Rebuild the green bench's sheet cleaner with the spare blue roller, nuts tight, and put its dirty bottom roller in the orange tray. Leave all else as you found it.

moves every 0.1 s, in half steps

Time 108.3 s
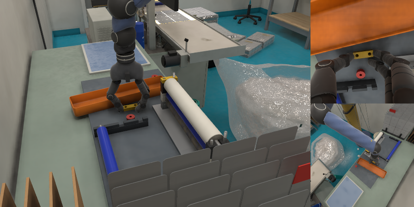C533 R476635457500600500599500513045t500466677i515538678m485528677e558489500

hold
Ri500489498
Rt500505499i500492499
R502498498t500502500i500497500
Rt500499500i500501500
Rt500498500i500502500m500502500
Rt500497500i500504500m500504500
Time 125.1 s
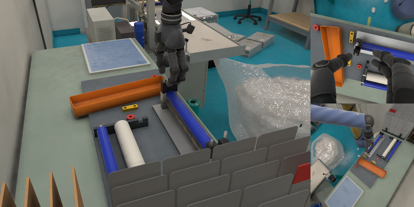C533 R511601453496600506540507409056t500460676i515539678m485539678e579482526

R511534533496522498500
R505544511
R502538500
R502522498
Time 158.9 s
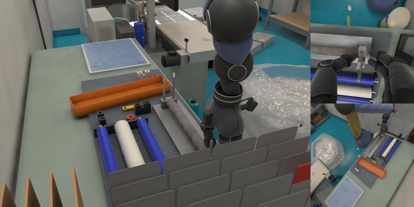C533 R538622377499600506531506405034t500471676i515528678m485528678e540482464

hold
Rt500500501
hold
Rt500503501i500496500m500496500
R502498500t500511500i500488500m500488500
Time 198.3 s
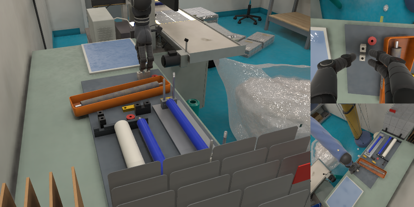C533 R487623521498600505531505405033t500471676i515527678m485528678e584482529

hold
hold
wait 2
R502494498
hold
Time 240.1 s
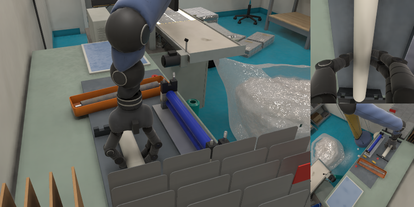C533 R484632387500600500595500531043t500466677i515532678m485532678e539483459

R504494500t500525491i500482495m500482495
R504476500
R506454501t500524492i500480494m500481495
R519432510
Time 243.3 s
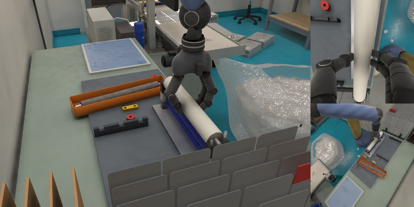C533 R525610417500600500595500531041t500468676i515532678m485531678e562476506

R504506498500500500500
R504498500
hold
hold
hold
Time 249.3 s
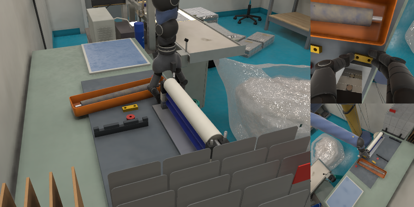C533 R511635473501600500587499549043t500467676i515525676m485538678e582486528

R504418496
R505398494t500507498i500501500m500486497
R503388490t500506499i500502501m500488498
R504388484t500504499i500504501m500489498
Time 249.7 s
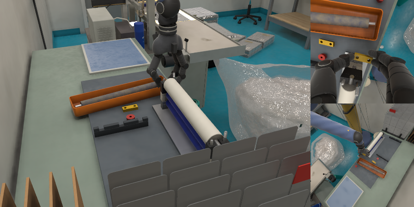C533 R511615472499600499587501549043t500466676i515525676m485538679e589484534

R503400470t500504499m500490498
R500414458t500503499i500503500m500491498
R499438448t500505499i500501500m500489498
R502464446t500509498i500498499m500488497
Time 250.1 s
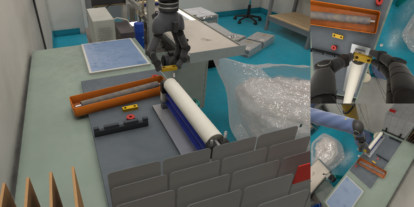C533 R511597465499600499587501548046t500465676i515529677m485537678e589482533

R502486460t500512497i500495499m500486497
R504500480
hold
Rt500510498i500499500m500487498
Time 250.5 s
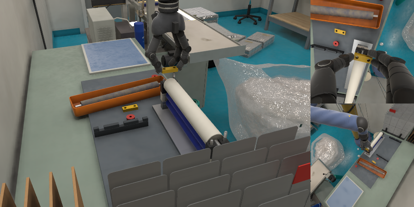C533 R510596460500600500588500548042t500466676i515524676m485537678e586481531

R504496498t500508498i500502500m500488498
Rt500507499m500489498
Rt500505499i500504501m500490498
Rt500504499
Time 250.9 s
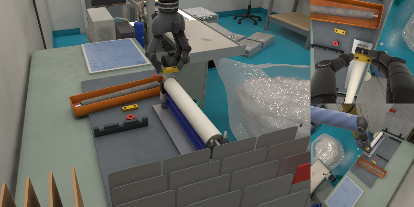C533 R511596459500600500587500548044t500465676i515526676m485538679e585481531

R502498498t500505499
R502500496t500506499m500489498e496494498
R500504496500498502500t500508498i500498499m500488497
R500502496t500509498m500487497
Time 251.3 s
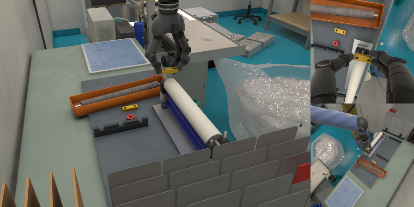C533 R510597459500600500587501549045t500465677i515528677m485537679e585480530

R502502498
R502502498i500499500
R504506498
R504506498
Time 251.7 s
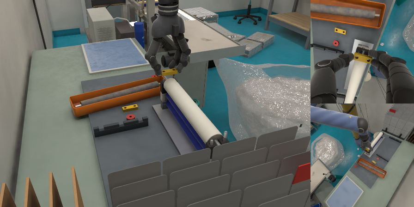C533 R510598459499600500587501549044t500465677i515526676m485537678e585480530

R502506500
Rt500508498m500489498
hold
hold
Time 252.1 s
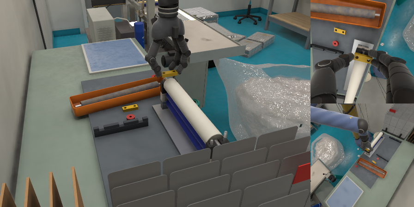C533 R510600459499600500587501549044t500465676i515526676m485537678e584481530

R502510500498498500500
R502524502496498498500
R502526502496498498500
R504516500
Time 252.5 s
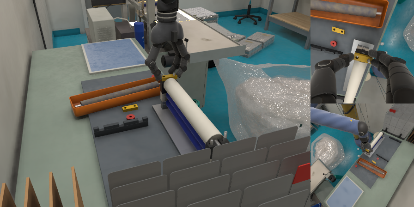C533 R510604459501600498586500550044t500465676i515526676m485537678e584481530

R504506500498498500500
hold
hold
Rt500505499i500501500m500491498
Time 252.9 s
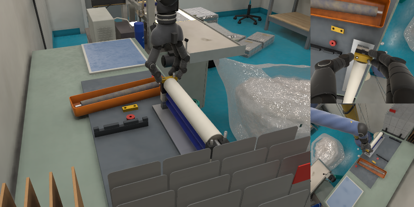C533 R510605459501600497586500551044t500465676i515526676m485537678e584482530

R502498500t500502500m500497500
Rt500499500m500501500
R504498498t500498500i500502500m500502500
Rt500497500i500503500m500503500
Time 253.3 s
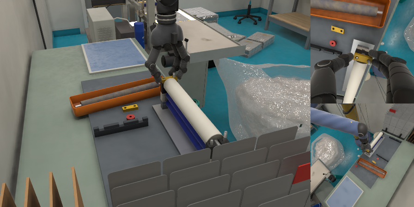C533 R510605459501600497586501551047t500463677i515527676m485539679e584482530

Rt500496500i500505500m500504500
Rt500491500i500514501m500508500
R502492498t500493500i500513501m500504500
R502474500i500510501
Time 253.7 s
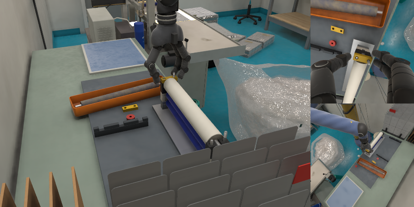C533 R510605459501600497586501551063t500456677i515539677m485545679e584482530

R500456500i500505501
R486448499500506500500
R466454496502512500500
R435472491502520500500
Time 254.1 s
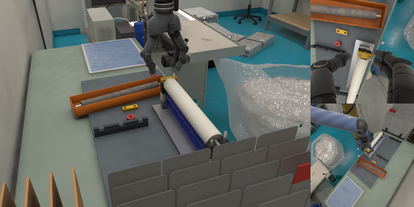C533 R506596460501600497588501547067t500455677i515543678m485545679e584480530

R413496489502528500500
R403518488504534500500e430486434
R407530490504532500500
R420548492504528502500
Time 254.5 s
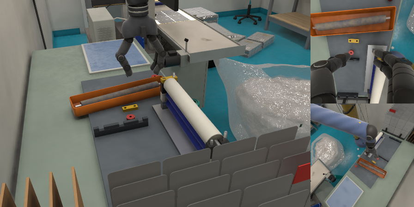C533 R486599457501600498596499527067t500455677i515543678m485545679e570478516

R440570494504522502500
R462588498502516504500
R480594498e468536460
R496584502e475528469
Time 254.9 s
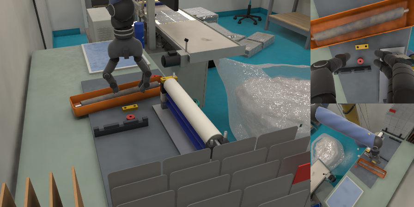C533 R476617457501600500599499515067t500455677i515543678m485545679e561484506

R500564498e480530476
R504540500500502502500e492522485
R506522501e495514489
R504506498500500502500e497512494
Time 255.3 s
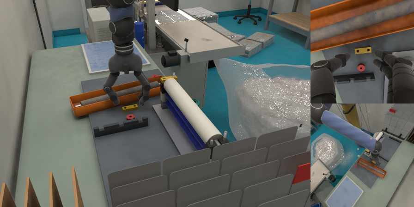C533 R476627457500600500599500514067t500455677i515543678m485545679e559487503

Re497508494
hold
hold
R504518500
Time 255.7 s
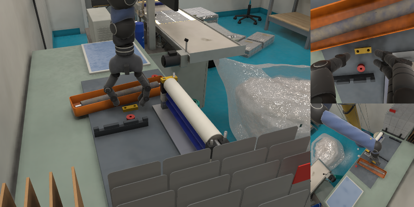C533 R476628457500600500599500515067t500455677i515543678m485545679e559487503

R506536503
R506536503
R502520500502502502500
R502508500
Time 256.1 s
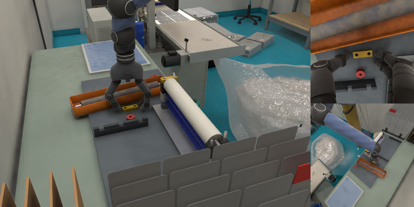C533 R476635457500600500599500514067t500455677i515543678m485545679e558491501

Rm500499500
Ri500501500
hold
Rt500504500i500496500m500495500
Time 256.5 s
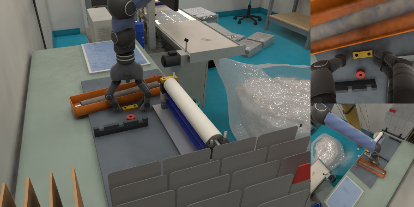C533 R476635457500600500599500514067t500455677i515543678m485545678e558491500

R504502500t500511500i500489500m500488500
hold
Rt500502500i500497500m500497500
R500502500t500507498i500494499m500493499
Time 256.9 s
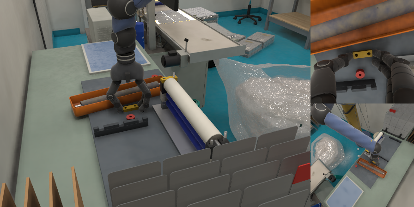C533 R476635457500600500599500514054t500462677i515537678m485540678e558491500

Rt500511497i500491498m500490498
Rt500511497i500490498m500489498
R502500500500500502500t500510498i500489498m500491499
Ri500488498m500495499
